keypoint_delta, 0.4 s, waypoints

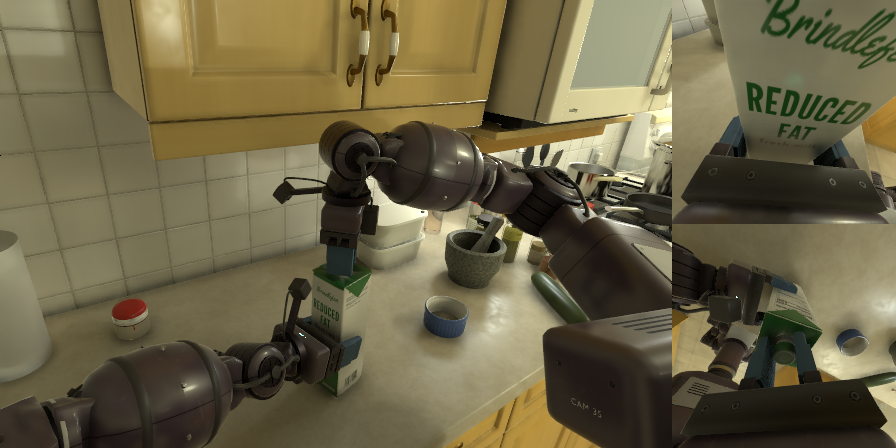R 24 314 542, -1 100 0, 19 0 98, 26. L 21 457 537, 65 25 72, 74 0 -67, 68. Camera 553, 2 42 91, 100 -5 0

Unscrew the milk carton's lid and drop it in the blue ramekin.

R500500500504500507496500493 L499500501497500503507500495
